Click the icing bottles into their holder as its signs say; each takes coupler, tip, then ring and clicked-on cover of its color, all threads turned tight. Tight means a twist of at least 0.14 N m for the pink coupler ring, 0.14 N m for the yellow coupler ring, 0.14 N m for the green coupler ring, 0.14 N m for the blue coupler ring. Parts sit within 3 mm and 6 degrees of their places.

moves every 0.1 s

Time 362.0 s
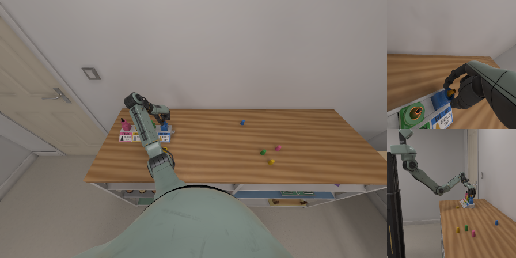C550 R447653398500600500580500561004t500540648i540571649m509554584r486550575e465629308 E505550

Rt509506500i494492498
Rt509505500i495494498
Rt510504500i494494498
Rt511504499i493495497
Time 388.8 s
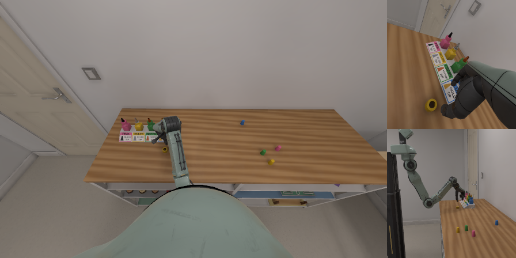C550 R451662364500600501433500575039t520516648i519596650m508552589r487549580e493655278 E505550

R502529485499495500500
R502523489500497500500
R501514493500498500500
R500507496
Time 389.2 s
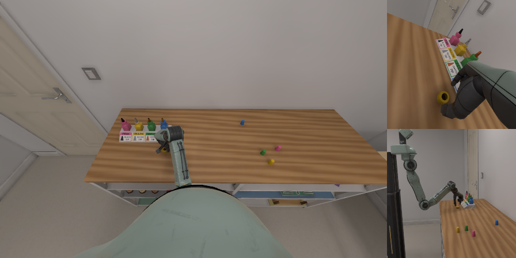C550 R452672359500600500429500571039t520516648i519596650m508552589r487549580e495658270 E505550

hold
hold
hold
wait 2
R500503500t500504500i500496500
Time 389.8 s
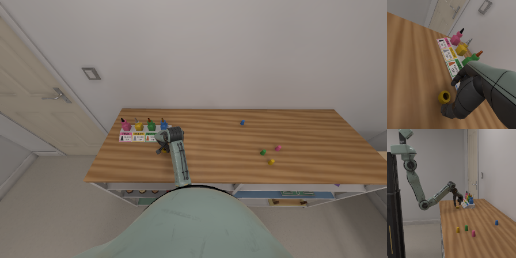C550 R452672359500600500429500571039t520516648i519596650m508552589r487549580e495658269 E505550

R500507500t500507500i500493500
R501511500t500510500i500490500
R501514500t500511500i501490500
R500513500500499500500t500510500i501490500
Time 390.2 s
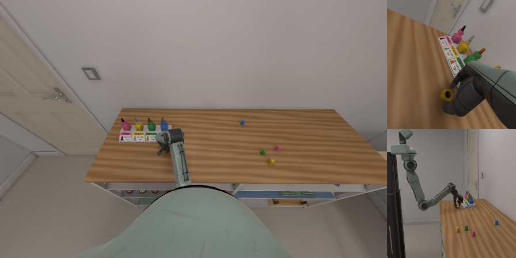C550 R452677359500600500429500571023t519526649i520586650m508552589r487549580e496659267 E505550

R500509500t500509500i501489500
R500504500i500494500
Rt500501499i500498499
Rt501505498i501495498m500500497r500500497
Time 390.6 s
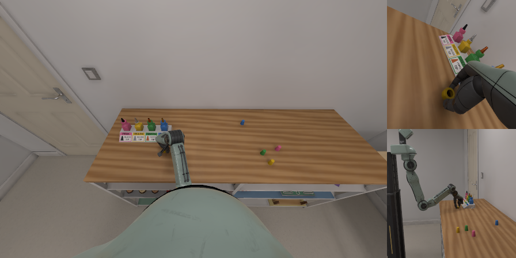C550 R452679359500600500428500570017t519530649i520581650m508552589r487549580e496659267 E505550

Rt501508498i501491498m500500496r500500496
Ri501492498m500500496
Rt501509498i501491498m500500496r500500497
Rt501510498m500500496r500500497
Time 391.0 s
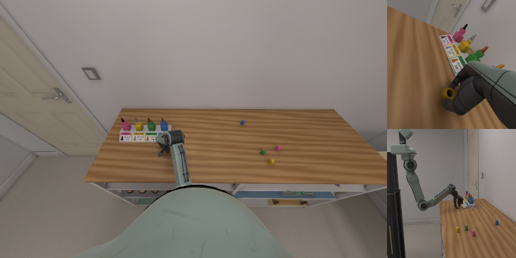C550 R452679359500600500428500570017t519530648i520580650m508552584r487549575e496659266 E505550

Rm500500496r500500497
R499500500m500500496r500501497
R498495502
R495488504500498500500t501508499i501493499m500500497r500501497
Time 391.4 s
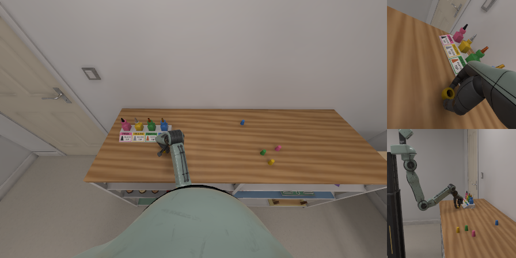C550 R452678359500600500428500570017t519530648i520580650m509552579r487550571e496659267 E505550

R491481508500496500500t501505499i501496499m500501498r500501497
R486477511500495500500t500503500i500496500m500501500r500501499
R481474516500493500500m500501502r500500501
R477472520500490500500r500500502
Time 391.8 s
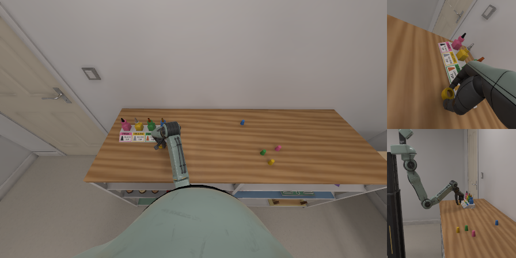C550 R445669364500600500423500564018t519530649i520581650m509553578r487550570e492655278 E505550

R472471523499488500500i501496499m500500502
R468470525500487501500t501505499
R466470527500487501500t501506499i501495499
R466470527500487500500t501507498i501494498m500500499r500500499
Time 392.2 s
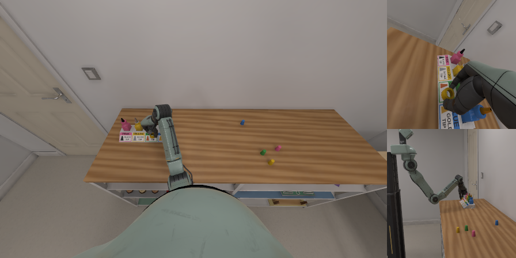C550 R432656375500600499412500548018t520530649i520581650m509553580r487550571e484645297 E505550

R467471528500486500500t501508498i501492498m500500497r500501498
R467473527501486501500t501508498
R467475527501487501500t501509498i501491498m500501497r500501498
R468478527501488501500
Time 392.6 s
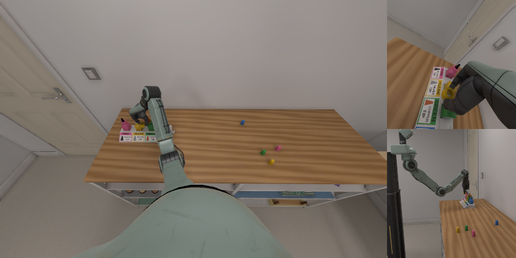C550 R417644387501600499404501528017t520531648i520580650m509554577r487552569e474628314 E505550

R470483524501489501500
R475488521501490501500
R480495516500492501500
R485501513501494501500
